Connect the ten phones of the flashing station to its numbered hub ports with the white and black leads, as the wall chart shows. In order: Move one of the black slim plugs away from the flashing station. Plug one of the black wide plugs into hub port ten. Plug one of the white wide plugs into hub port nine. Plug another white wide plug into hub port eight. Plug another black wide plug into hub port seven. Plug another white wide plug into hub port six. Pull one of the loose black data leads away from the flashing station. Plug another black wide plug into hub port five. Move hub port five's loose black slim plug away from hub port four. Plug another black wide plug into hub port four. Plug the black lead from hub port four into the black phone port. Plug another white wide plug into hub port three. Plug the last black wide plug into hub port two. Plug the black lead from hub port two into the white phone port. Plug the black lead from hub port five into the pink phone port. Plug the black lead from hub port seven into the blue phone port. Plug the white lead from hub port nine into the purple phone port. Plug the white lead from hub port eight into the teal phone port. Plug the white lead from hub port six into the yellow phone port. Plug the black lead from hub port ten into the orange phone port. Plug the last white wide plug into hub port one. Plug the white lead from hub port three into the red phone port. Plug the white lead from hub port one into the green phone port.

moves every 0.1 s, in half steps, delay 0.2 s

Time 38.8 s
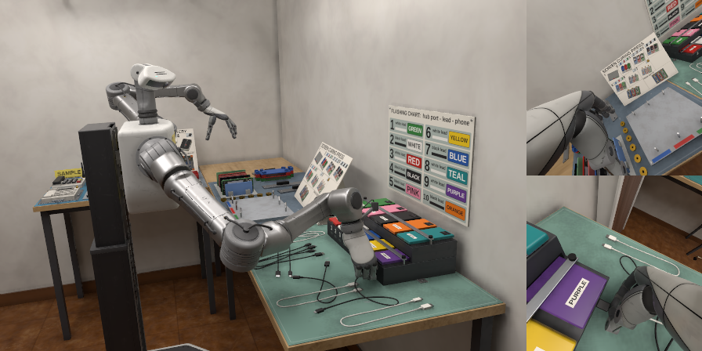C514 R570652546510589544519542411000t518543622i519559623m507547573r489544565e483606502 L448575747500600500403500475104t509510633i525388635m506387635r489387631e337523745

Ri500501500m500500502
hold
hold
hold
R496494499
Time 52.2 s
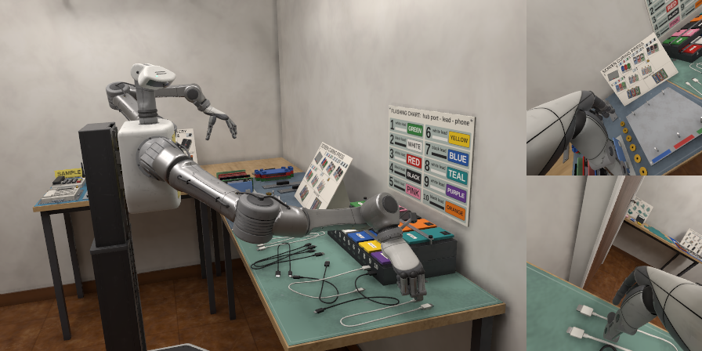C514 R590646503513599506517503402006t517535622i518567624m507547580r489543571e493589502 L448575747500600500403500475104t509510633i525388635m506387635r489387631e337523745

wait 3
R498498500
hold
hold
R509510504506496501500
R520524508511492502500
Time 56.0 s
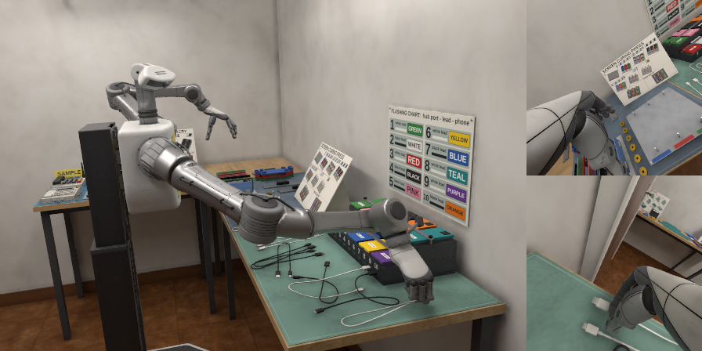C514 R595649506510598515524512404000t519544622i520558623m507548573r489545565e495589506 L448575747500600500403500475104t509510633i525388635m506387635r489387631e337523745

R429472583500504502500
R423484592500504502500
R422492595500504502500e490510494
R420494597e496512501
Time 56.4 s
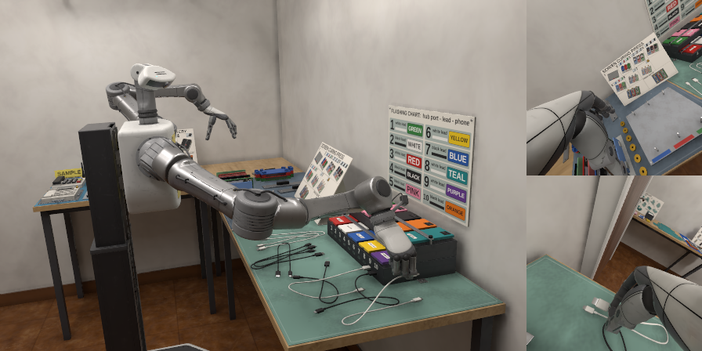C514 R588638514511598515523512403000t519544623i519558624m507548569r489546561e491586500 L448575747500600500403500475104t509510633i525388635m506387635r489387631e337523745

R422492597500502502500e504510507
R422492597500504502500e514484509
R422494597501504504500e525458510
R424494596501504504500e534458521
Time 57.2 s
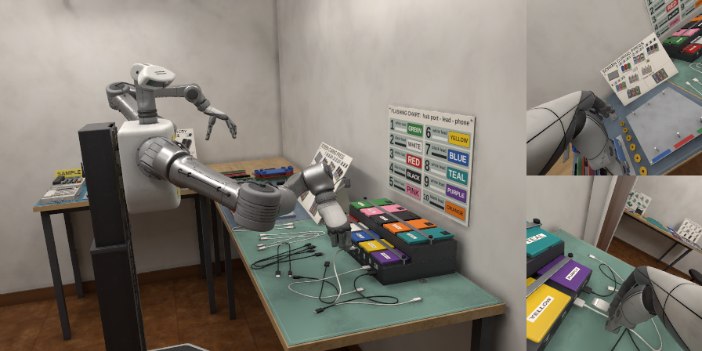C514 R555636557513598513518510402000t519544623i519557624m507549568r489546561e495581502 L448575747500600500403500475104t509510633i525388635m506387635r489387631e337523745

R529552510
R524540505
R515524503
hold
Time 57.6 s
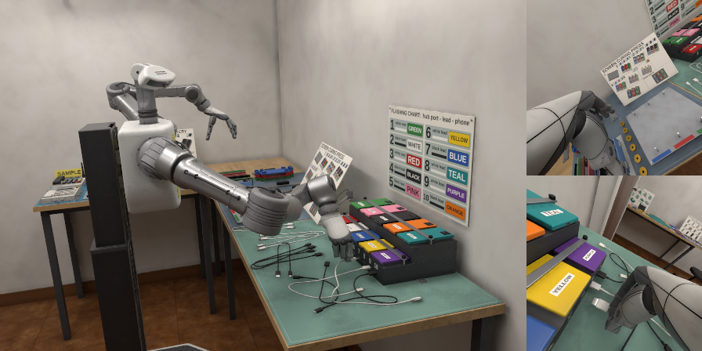C514 R559649563511599513518511402000t519544623i519557624m507549567r489546561e499588510 L448575747500600500403500475104t509510633i525388635m506387635r489387631e337523745

hold
hold
hold
hold
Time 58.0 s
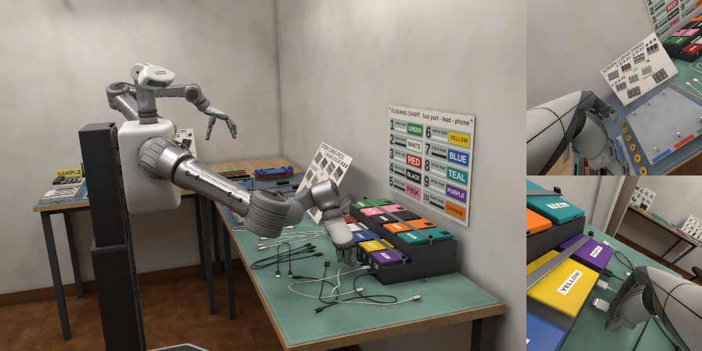C514 R561652564511598514518511402000t519544623i519557624m507549567r489546561e499590511 L448575747500600500403500475104t509510633i525388635m506387635r489387631e337523745

R498500499500502500500
hold
hold
R500498498
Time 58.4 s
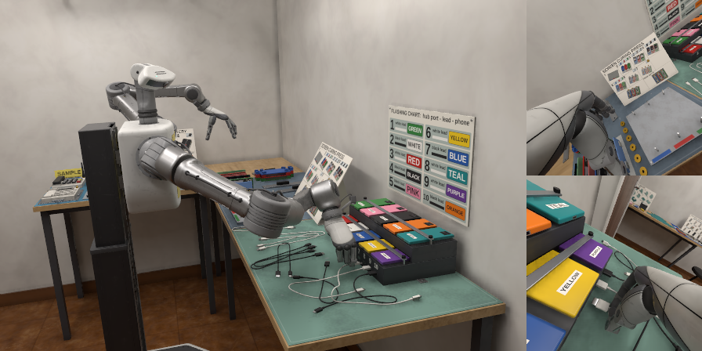C514 R561652564511598513517511402000t519544623i519557624m507549567r489546561e499590511 L448575747500600500403500475104t509510633i525388635m506387635r489387631e337523745

hold
hold
hold
hold
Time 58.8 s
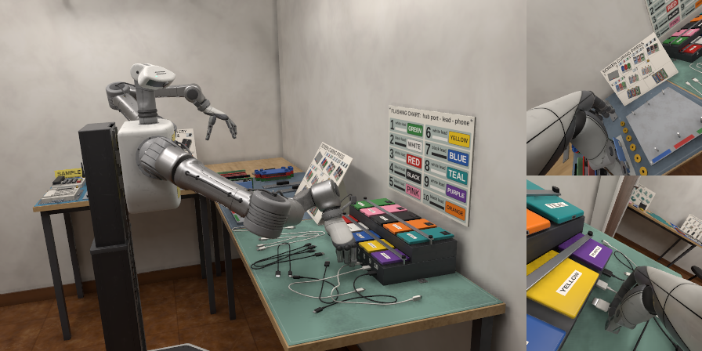C514 R561652564511598513517511402000t519544623i519557624m507549567r489546561e499590511 L448575747500600500403500475104t509510633i525388635m506387635r489387631e337523745

R503498497513498501500
R507500496522496505500
R507498496517496504500
R508496498
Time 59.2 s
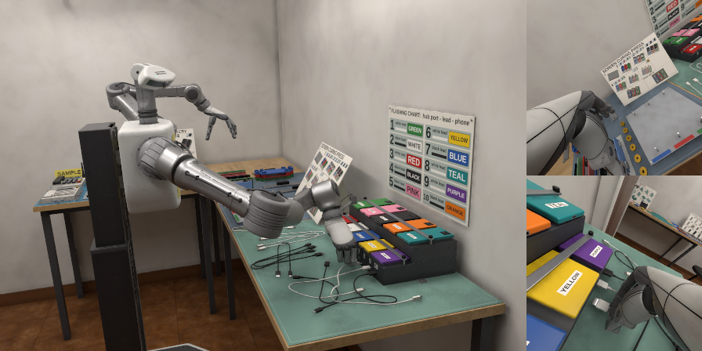C514 R561652564511598517517515403000t519544623i519557624m507549567r489546561e499589510 L448575747500600500403500475104t509510633i525388635m506387635r489387631e337523745

R506498501
R507498503
R507498503
R506498501
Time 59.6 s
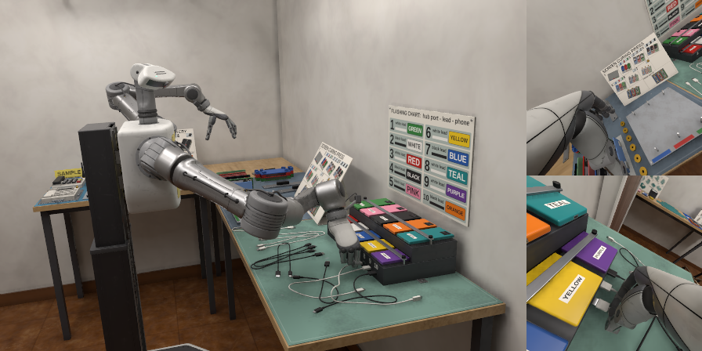C514 R563652564508597524519522404000t519544623i519557624m507549567r489546561e498589509 L448575747500600500403500475104t509510633i525388635m506387635r489387631e337523745

R506498501
hold
hold
hold
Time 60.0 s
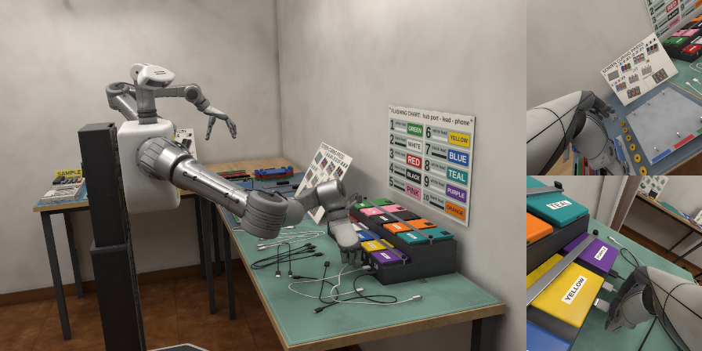C514 R564652564508597524519522404000t519544623i519558624m507549567r489546561e498589509 L448575747500600500403500475104t509510633i525388635m506387635r489387631e337523745

hold
R509498502
R515498503
R517496504
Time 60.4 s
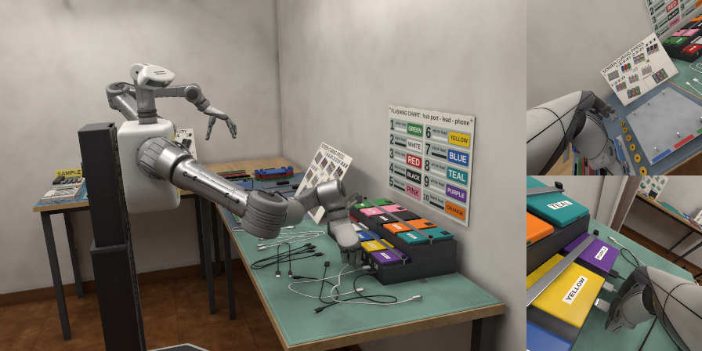C514 R564652564508597524519522404000t519544623i519558624m507549567r489546561e498589509 L448575747500600500403500475104t509510633i525388635m506387635r489387631e337523745

R520496506
hold
R519498504
R515498503
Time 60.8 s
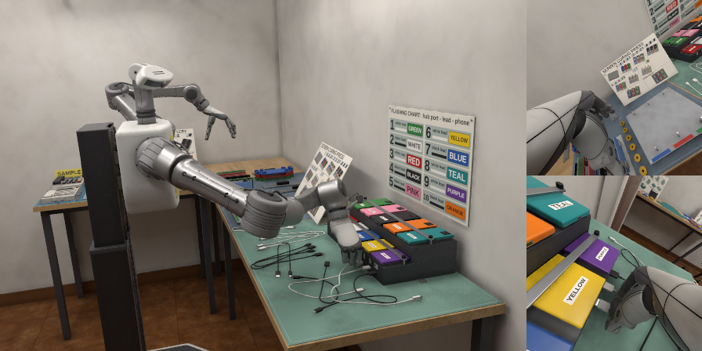C514 R564652564508597524519522404000t519544623i519558624m507549567r489546561e499589510 L447575747500600500403500475104t509510633i525388635m506387635r489387631e338523745

R511498502
R506498501
R504498501
R504498501
hold
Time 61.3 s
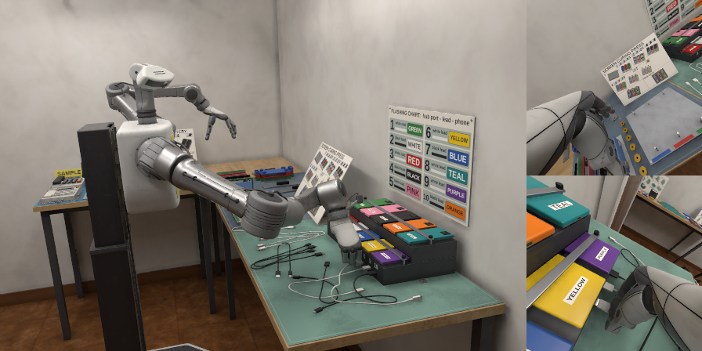C514 R564652564508597524519522404000t519544623i519558624m507549567r489546561e498589510 L448575747500600500403500475104t509510633i525388635m506387635r489387631e337523745

hold
R508498500508500500500
R512498499515500503500
R515498501
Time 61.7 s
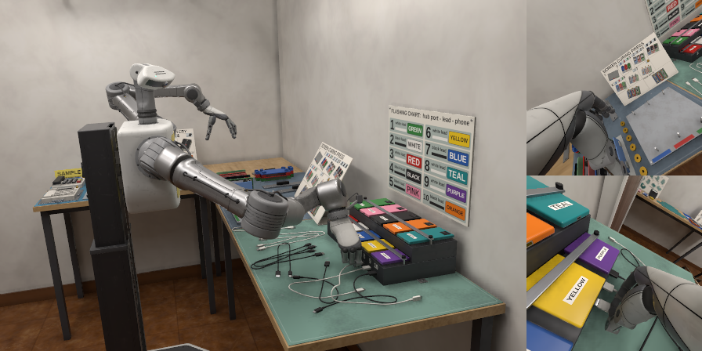C514 R564652564508596525519523404000t519544623i519558624m507549567r489546561e498589510 L448575747500600500403500475104t509510633i525388635m506387635r489387631e337523745

R515500503504500501500
R513498503
R509498502
R511498502
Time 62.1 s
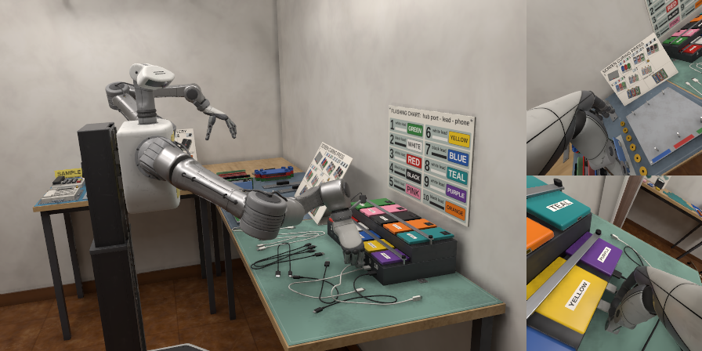C514 R565652565507595531518529406000t519544623i519558624m507549567r489546561e497589508 L448575747500600500403500475104t509510633i525388635m506387635r489387631e337523745

hold
R513498501
R513498503
R513498503493500497500e514494515
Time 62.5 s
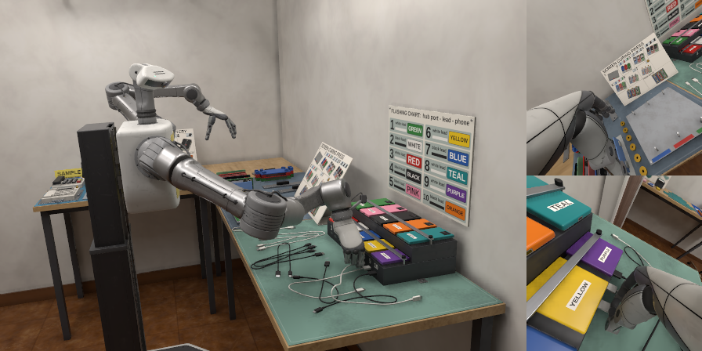C514 R566652565507595531518529406000t519544623i519558624m507549567r489546561e498589509 L447575747500600500403500475104t509510633i525388635m506387635r489387631e337523745

R513498503486500495500
R507498503489500496500
R500498500
R495498497
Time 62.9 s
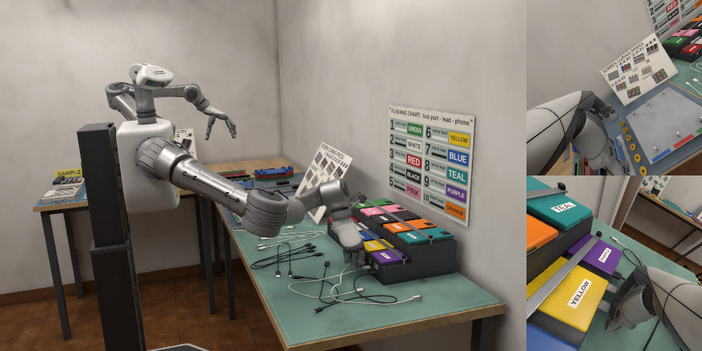C514 R566652565508596525519523405000t519544623i519558624m507549567r489546561e499589510 L447575747500600500403500475104t509510633i525388635m506387635r489387631e338523745

R493498497
R493498497
R493498497t501507497i501494497
Rt501508497
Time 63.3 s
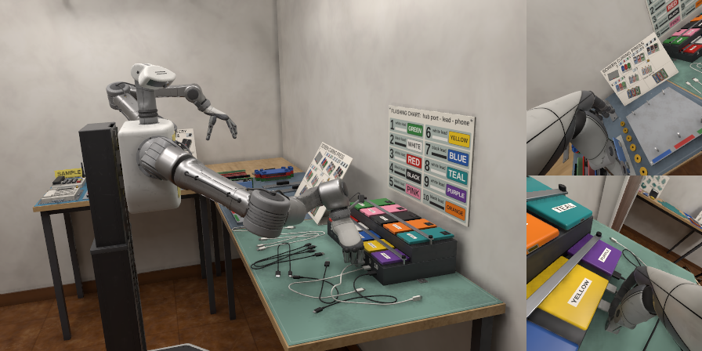C514 R565652565509597525519523404000t519544623i519558624m507549567r489546561e499589510 L448575747500600500403500475104t509510633i525388635m506387635r489387631e337523745

Ri502493496
Rt501509496i502492495
Rt501509496
Rt501509497i501492496
Rt500505498i500496497m500499503r500499502
Rt499496499i499503499m500498508r500498506
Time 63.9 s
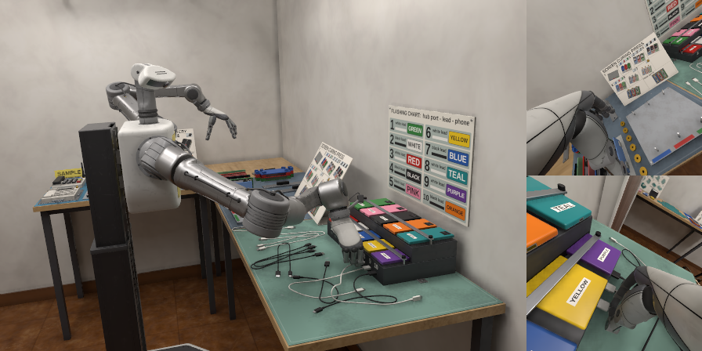C514 R565652565509597525519523404000t519544623i520558624m507549567r489546561e499589510 L448575747500600500403500475104t509510633i525388635m506387635r489387631e337523744

Rt498491499i498508499m500500509r500497508
Rt498490500i498509500m500500508r500498507
Ri499506501m500500505r500499505
Rm499499504r500500503
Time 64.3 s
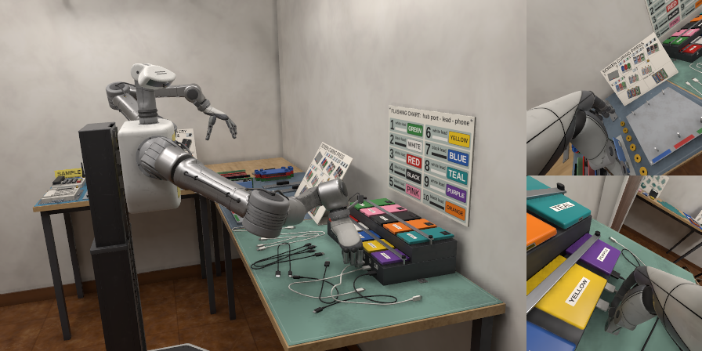C514 R565652564508597524519523404000t518541622i519561623m507547574r489544566e498589509 L448575747500600500403500475104t509510633i525388635m506387635r489387631e337523744

hold
hold
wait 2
R498492499i500501500
R495480497500498498500
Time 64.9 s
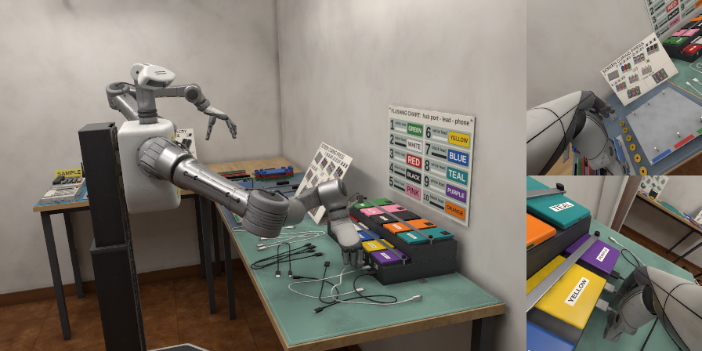C514 R565652564509597524518522404006t517534622i518567624m506546580r489543571e498589510 L448575747500600500403500475104t509510633i525388635m506387635r489387631e337523745

R483458496498490499500
R470444497496476499500
R463458499491450498500i500499500
R459482501488424495500e471464456
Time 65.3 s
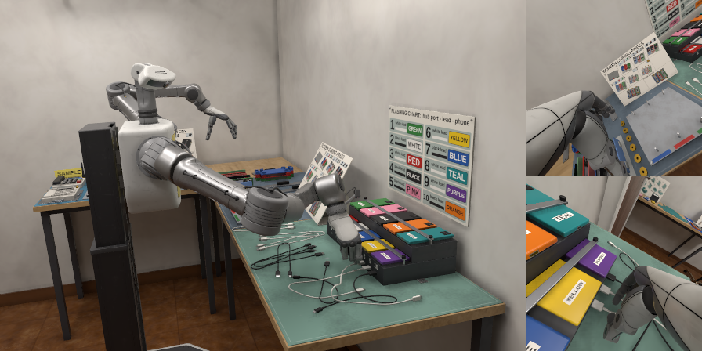C514 R562646564508597524524521405007t517534622i518568624m506547580r489543571e498586508 L448575747500600500403500475104t509510633i525388635m506387635r489387631e337523745

R458498504487412491500e458464444
R456500504489408488500
R450506504491416488500
R445512503495428489500
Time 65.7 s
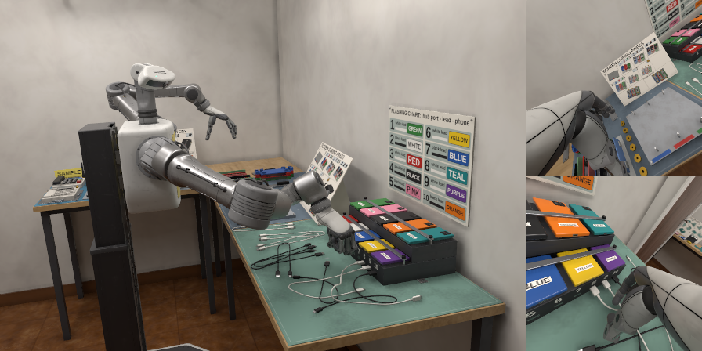C514 R555642564502598518566512426007t517534622i519567624m506547580r489543571e492579498 L448575747500600500403500475104t509510633i525388635m506387635r489387631e337523745

R453516503499454494500
R463516501501478498500
R480512501
hold
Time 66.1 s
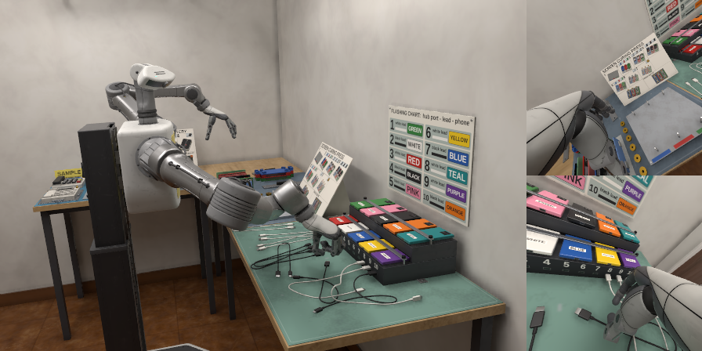C514 R544645565501599513595503469007t517534622i519567624m506547580r489543571e481575488 L448575747500600500403500475104t509510633i525388635m506387635r489387631e337523745

hold
hold
hold
R502512510500502500500
R505526521
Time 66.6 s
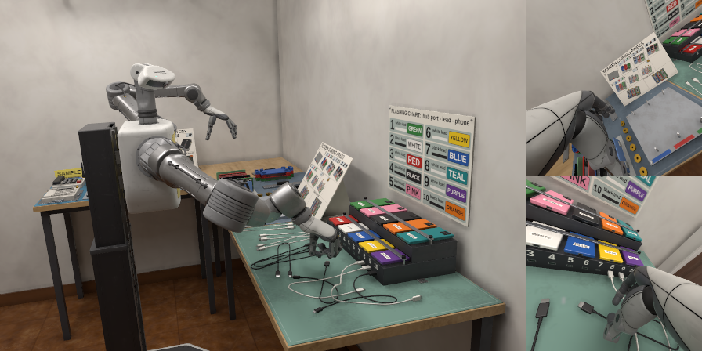C514 R542646565501599514596503471007t517534622i519567624m506547580r489543571e479575487 L448575747500600500403500475104t509510633i525388635m506387635r489387631e337523745

R506542527500504498500
R506550523e519544526
R501540514
R499522504
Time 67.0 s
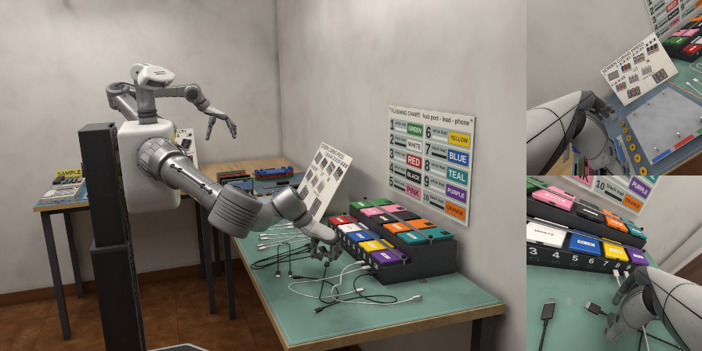C514 R543652569502599514595503469007t517534622i519567624m506547580r489543571e482582490 L448575747500600500403500475104t509510633i525388635m506387635r489387631e337523745

hold
R498502499
hold
Ri499501500
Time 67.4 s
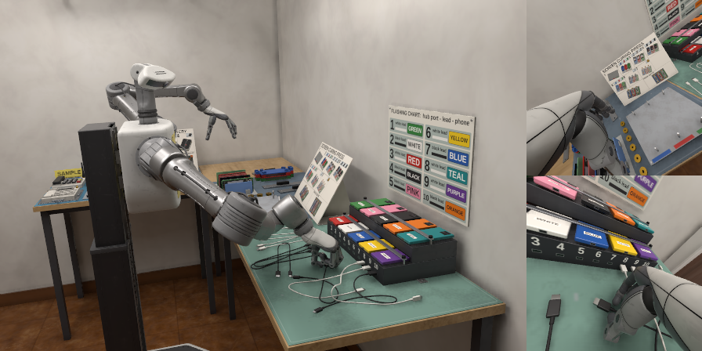C514 R544657571502599514595502468006t517534622i519567624m506547580r489543571e484586493 L448575747500600500403500475104t509510633i525388635m506387635r489387631e337523745

Rt500502500i499499501
Rt501505500i500496501
hold
Rt501505500i501495500
Rt501505500i501495500m500501500
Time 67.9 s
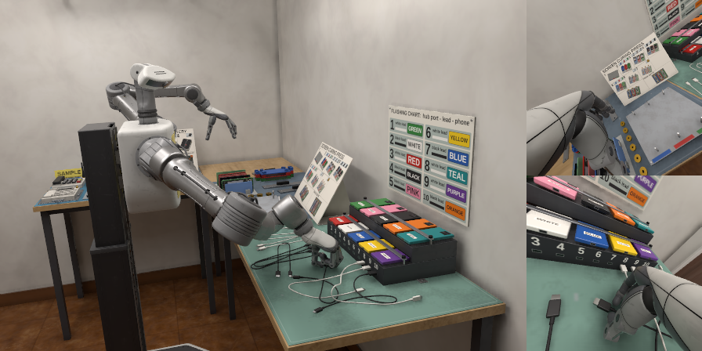C514 R544657571503599514595502468004t517536622i518566624m506546580r489543571e484586493 L448575747500600500403500475104t509510633i525388635m506387635r489387631e337523745

Rt501505500i501495500
Rt501505500i500496500
Rt501504500i500498500
Rt500504499i500497499r500500499
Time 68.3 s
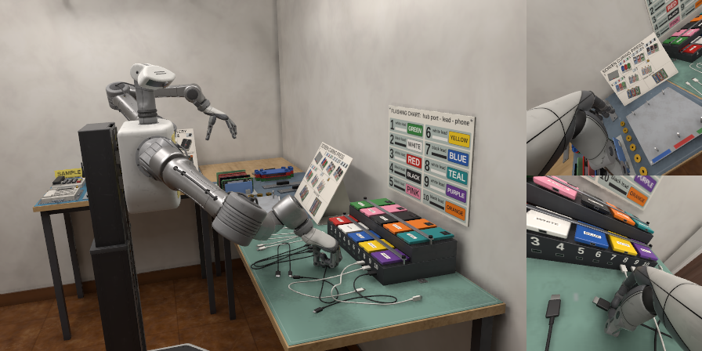C514 R544657571503599514595502468000t518542623i520560624m506547580r489543571e483586493 L448575747500600500403500475104t509510633i525388635m506387635r489387631e337523745

Rt501506498i501494498m500500497r500500497
hold
Rm500500496r500500497
Rm500500497r500500497
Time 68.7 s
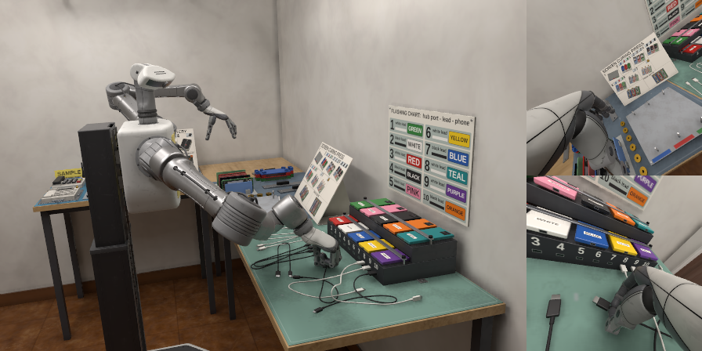C514 R544657571503599514595502468000t518544623i520559624m506547579r489543570e483586493 L448575747500600500403500475104t509510633i525388635m506387635r489387631e337523745

hold
R498500500m500500497r500501498
R498492500
R498480500
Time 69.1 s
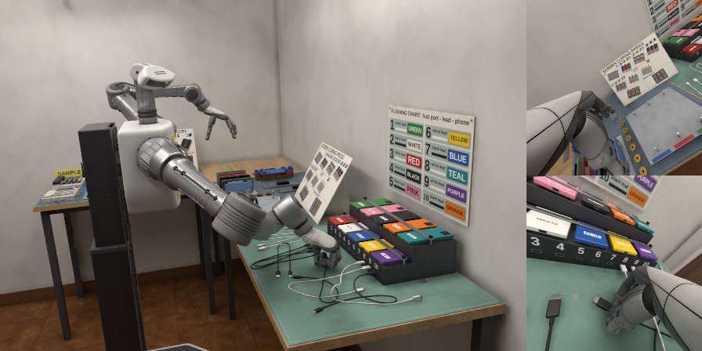C514 R544657571502599514595502468000t518544623i520559624m507547575r489543566e483586493 L448575747500600500403500475104t509510633i525388635m506387635r489387631e337523745

R498464499500502500500
R498452499500508500500t501506497i501495497r500501499
R502452500500534500500t501507497i501494497m500501499r500501498
R505460497500560500500e538514538
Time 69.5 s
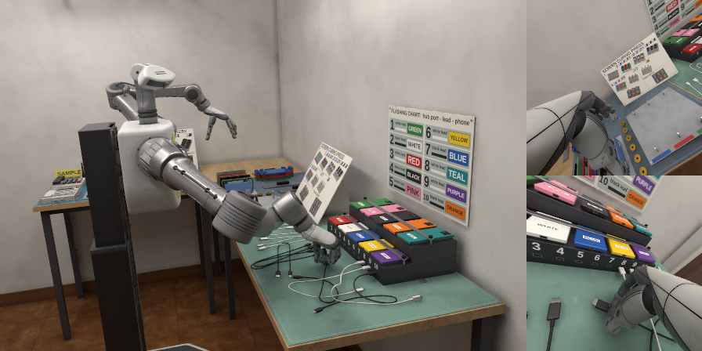C514 R544654571502599514595502468000t519544623i520558624m507547573r489544565e484584492 L448575747500600500403500475104t509510633i525388635m506387635r489387631e337523745

R508478498500576500500t501509496i501492496m500501497r500501497e548532556
R508492500498584500500e552546570
R508500500496586501500e549552577
R515504501496582499500t501509496m500500498r500501498e553524576
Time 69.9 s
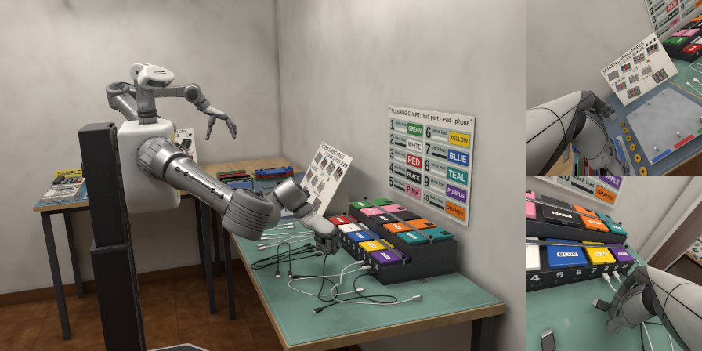C514 R545646571508599513576503435000t519544623i520558624m507548571r489545563e490586498 L448575747500600500403500475104t509510633i525388635m506387635r489387631e337523745

R535516508496566499500e552504572
R554526512498546500500e543508568
R552528510498524500500e529510553
R537520508
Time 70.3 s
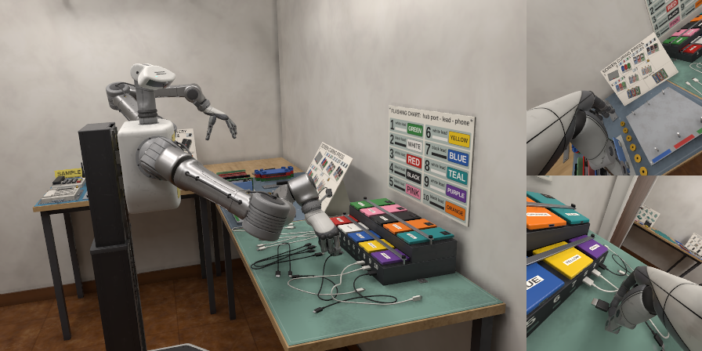C514 R550647571514599506528502404000t519544623i520558624m507548569r489547560e500591513 L448575747500600500403500475104t509510633i525388635m506387635r489387631e337523745

R517510502
R504502499
hold
hold
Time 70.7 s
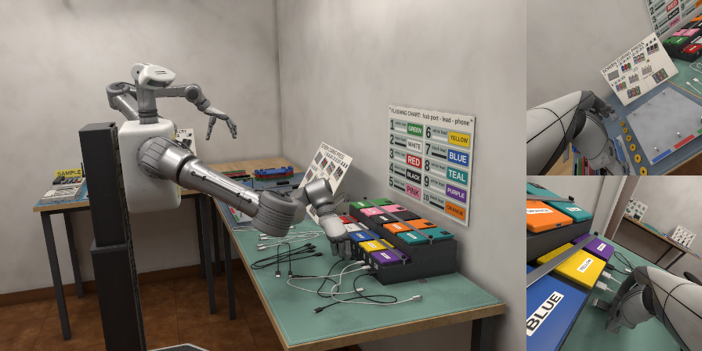C514 R559652573514599503517501402000t519544623i520558624m507548568r489547560e504593521 L448575747500600500403500475104t509510633i525388635m506387635r489387631e337523745

hold
hold
hold
hold
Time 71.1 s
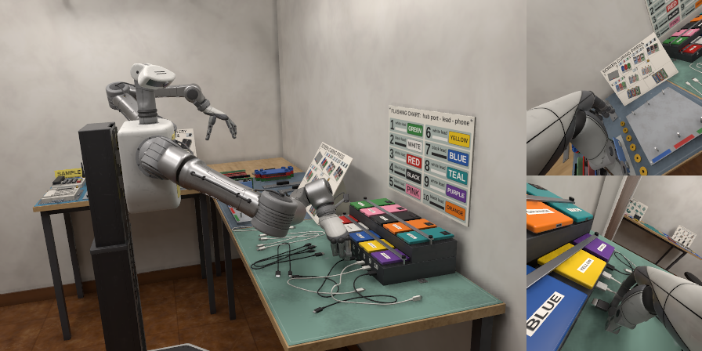C514 R559652573514599503518501402000t519544623i520558624m507548568r489547560e504593521 L448575747500600500403500475104t509510633i525388635m506387635r489387631e337523745

R497500497
hold
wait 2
R502498501500506498500
R505498503497508495500
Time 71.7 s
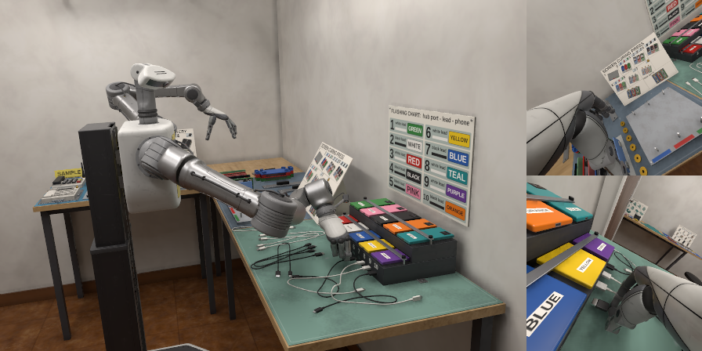C514 R559652573514599503518501402000t519544623i520558624m507548568r489547560e504593520 L448575747500600500403500475104t509510633i525388635m506387635r489387631e337523745

R505498503
R504500501
R506498501
R508498500
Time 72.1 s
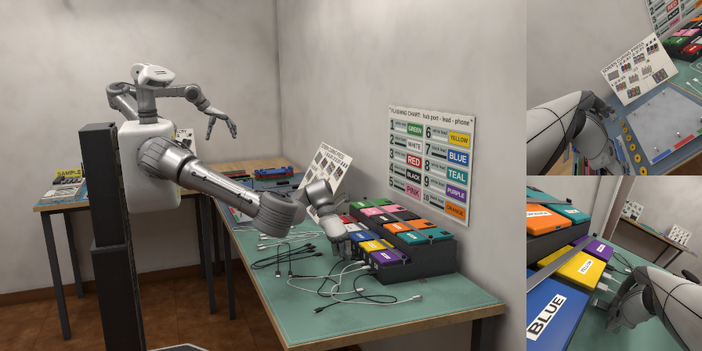C514 R560652573516599501514499401000t519544623i520558624m507548568r489547560e505594522 L448575747500600500403500475104t509510633i525388635m506387635r489387631e337523745

R508498500
R506498501
hold
R504500499
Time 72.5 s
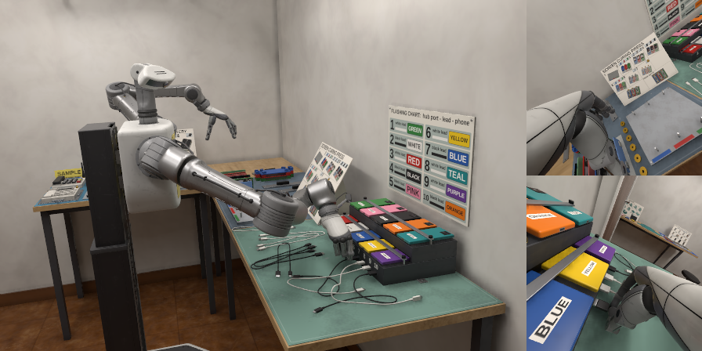C514 R561652574516599501514499401000t519544623i520558624m507548568r489547560e505594523 L448575747500600500403500475104t509510633i525388635m506387635r489387631e337523745

hold
hold
hold
R508498500
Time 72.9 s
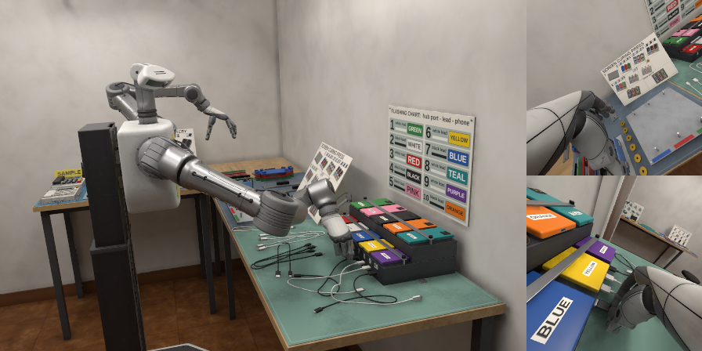C514 R561652574516599501514499401000t519544623i520558624m507548568r489547560e505594524 L448575747500600500403500475104t509510633i525388635m506387635r489387631e337523745

R515498501
R517500502
R517500502
hold
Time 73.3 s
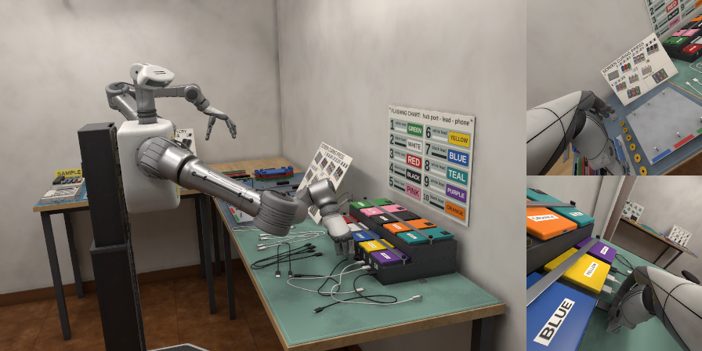C514 R562652574516599501514499401000t519544623i520558624m507548568r489547560e506594524 L447575747500600500403500475104t509510633i525388635m506387635r489387631e337523745

hold
R506500499
R501500498
R498500499
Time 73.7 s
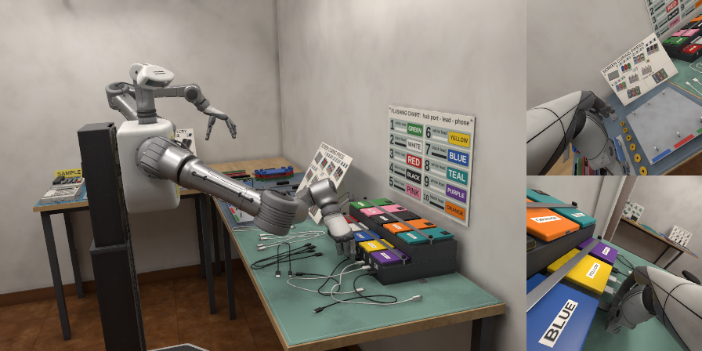C514 R563652574516599501515499401000t519544623i520558624m507548568r489547560e506594525 L448575747500600500403500475104t509510633i525388635m506387635r489387631e337522745

R493500497500502500500
hold
Rt501508497i501493497m500500499
Rt501508497
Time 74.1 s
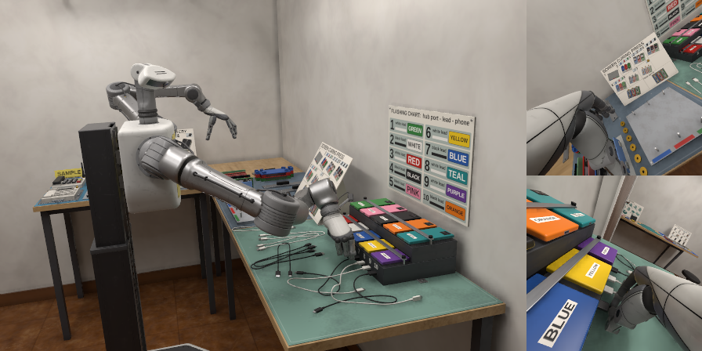C514 R563652574517599501514499401000t519544623i520558624m507548568r489547560e506594524 L448575747500600500403500475104t509510633i525388635m506387635r489387631e337523745

Rt501509496i501492496
Rt501509496
Rt501509496
Rt501509496
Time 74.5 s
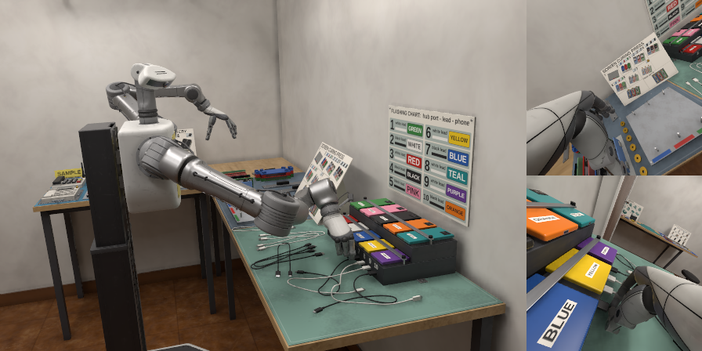C514 R563652574516599501514499401000t519544623i520558624m507548567r489547560e506594524 L448575747500600500403500475104t509510633i525388635m506387635r489387631e337523744

hold
hold
hold
hold
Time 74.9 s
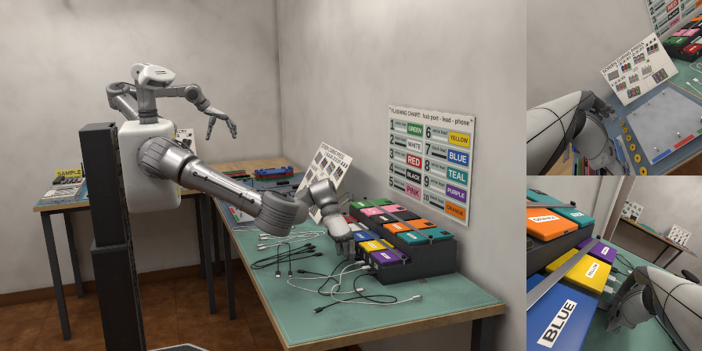C514 R563652574516599501514499401000t518544623i520558624m507548567r489547560e506594524 L448575747500600500403500475104t509510633i525388635m506387635r489387631e337523744

hold
hold
hold
hold
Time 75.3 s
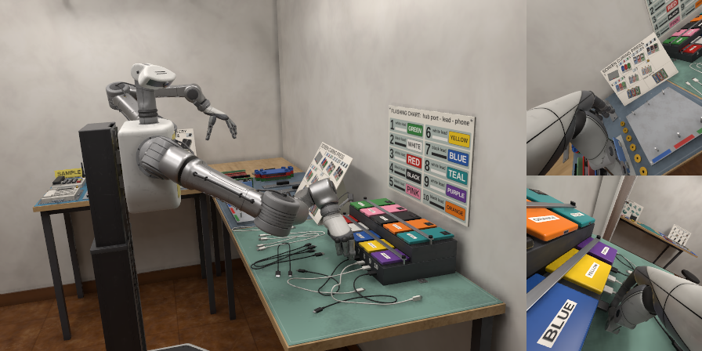C514 R563652574516599501514499401000t518544623i520558624m507548567r489547560e505594524 L448575747500600500403500475104t509510633i525388635m506387635r489387631e337523744

hold
hold
hold
hold
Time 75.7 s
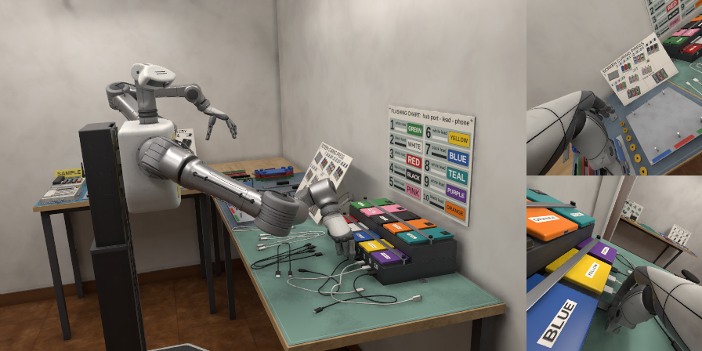C514 R563652574516599501514499401000t518544623i520558624m507548567r489547560e505594524 L448575747500600500403500475104t509510633i525388635m506387635r489387631e337523744

hold
R498498499
hold
hold
hold
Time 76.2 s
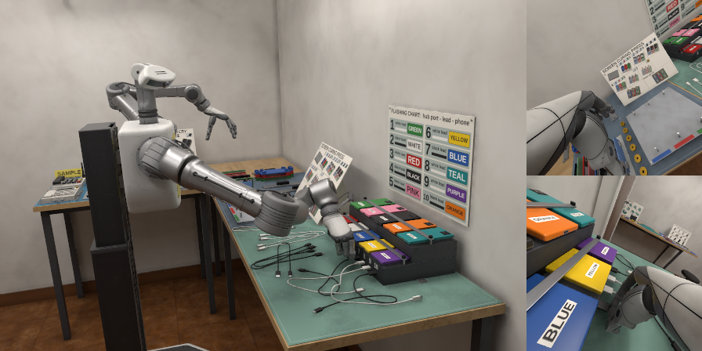C514 R563652574516599501514499401000t518544623i520558624m507548567r489547560e506594524 L448575747500600500403500475104t509510633i525388635m506387635r489387631e337523744

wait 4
Rt501508496
Rt500504498i500497498
Rt500499500i500501500
hold
Rt500499500i500501500
Rt500498500i500502500
Rt500498500i500502500
